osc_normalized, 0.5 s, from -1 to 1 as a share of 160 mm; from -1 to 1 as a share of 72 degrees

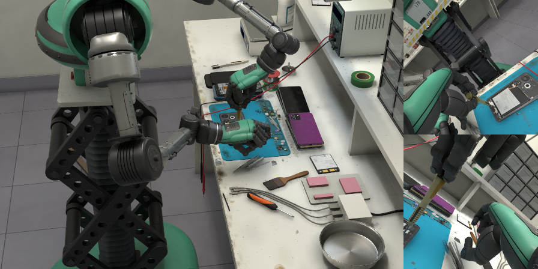R 399 -94 817, 62 1 -79, 79 2 62, 16, tips 17 25 106, 17 68 107, 6 44 74, -10 41 66, -21 39 60. L 359 10 893, -5 -3 -100, 100 -3 -5, 5, tips 14 -38 124, 23 -57 125, 6 -58 125, -10 -43 56, -22 -42 51. Base. Camera 75 -1509 1888, 9 81 -58, 99 -12 -1

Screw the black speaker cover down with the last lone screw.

[0.000, 0.000, 0.000, 0.000, 0.000, 0.000, 0.67, 0.000, 0.000, 0.000, 0.000, 0.000, 0.000, 0.000, 0.000, 0.000, 0.000, 0.000, 0.000, 0.000, 0.000, 0.000, -0.002, -0.026, -0.007, 0.003, -0.003, -0.542, 1.00, 0.000, 0.000, 0.000, 0.000, 0.000, 0.000, 0.000, 0.000, 0.000, 0.000, 0.000, 0.000, 0.000, 0.000, 0.000, 0.000, 0.000, 0.000]
